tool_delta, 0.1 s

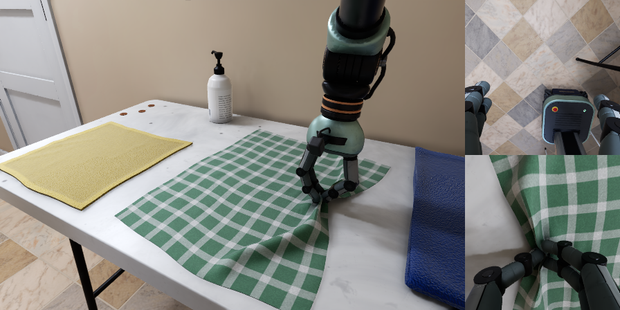R 157 312 434, -6 100 -4, -80 -3 60, 0, tips 0 -7 142, 12 7 144, -12 6 144. L -824 270 531, 0 100 0, 97 0 25, 126, tips 0 75 145, 12 -74 147, -12 -74 147. Camera 1078, -1 47 88, 100 2 0

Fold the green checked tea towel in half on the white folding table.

R501524475502509500500t500503499i500498499m500497499 L500500500
